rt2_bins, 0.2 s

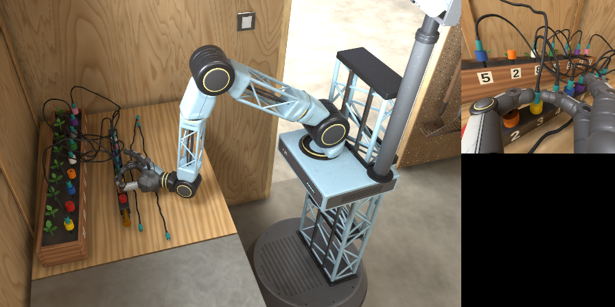R 786 -207 954, 80 -59 -10, -59 -81 0, 7, tips 0 -17 158, 30 94 176, 0 13 161, -30 94 176. Base. Camera 823 1015 2073, -28 -70 -66, -93 36 2

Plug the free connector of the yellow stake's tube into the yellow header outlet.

0 128 128 128 128 128 128 241 128 126 128 128 129 128 128 130 127 128 129 128 128 128 128
